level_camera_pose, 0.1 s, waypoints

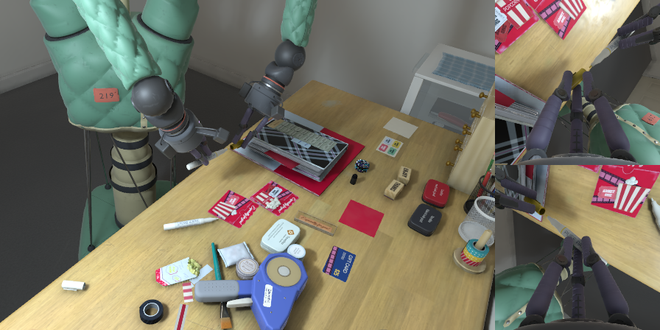R -40 601 777, 39 84 38, 30 27 -91, 15. L 44 604 858, -43 80 -41, -57 -60 -56, 18. Camera 1463, 7 62 78, 99 -11 0
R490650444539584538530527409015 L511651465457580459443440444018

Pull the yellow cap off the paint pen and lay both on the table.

R490650444539584538530527409000 L513651466458581460441441444000
